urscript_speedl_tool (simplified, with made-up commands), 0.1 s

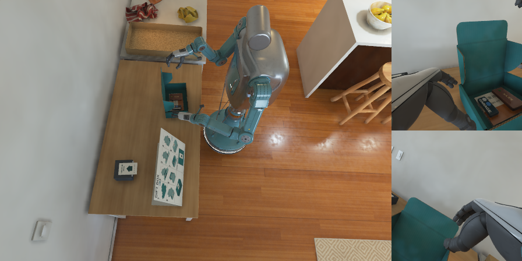R -74 1214 996, -42 85 -33, -88 -46 -7, 44, tips 15 15 125, 21 75 126, 5 74 125. L -15 1422 760, -22 79 58, 98 18 13, 93, tips 15 7 124, 21 -100 126, 4 -101 125. Base. Camera 1544, 6 91 41, 100 -6 0

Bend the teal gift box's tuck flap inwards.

right: speedl(in_tool([0.098, 0.087, 0.066, 0.16, -0.14, 0.09]), a=5)
right: rq_move(154)
right: set_thumb([0.010, -0.036, -0.010])
right: set_index([0.000, -0.015, -0.010])
right: set_middle([0.000, -0.011, -0.010])
left: speedl(in_tool([0.031, -0.016, 0.082, -0.30, 0.02, -0.23]), a=5)
left: rq_move(7)
left: set_thumb([0.000, 0.000, 0.000])
left: set_index([0.000, 0.000, 0.000])
left: set_middle([0.000, 0.000, 0.000])
set_base([0.000, 0.000, 0.00])
